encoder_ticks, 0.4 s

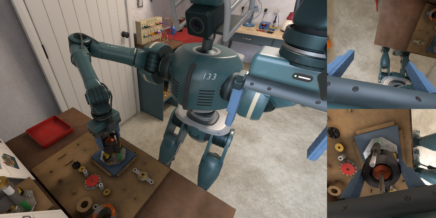R joints 115 52 -119 123 -81 75 -24, 377 -205 125, 0 0 -100, -100 1 0, 72. L joints 156 43 -123 89 -45 108 -140, 381 258 447, 0 0 -100, 0 -100 0, 110. Torso joints 377. Base. Camera 635 229 640, -65 -45 -61, -58 82 1
3354,2636,698,3442,1121,2900,1778,72,3826,2533,653,3061,1534,3282,454,110,377,0,0,2048

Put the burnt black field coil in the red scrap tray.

3448,2641,769,3415,1244,3008,1747,60,3827,2535,653,3063,1533,3282,455,110,378,0,0,2048
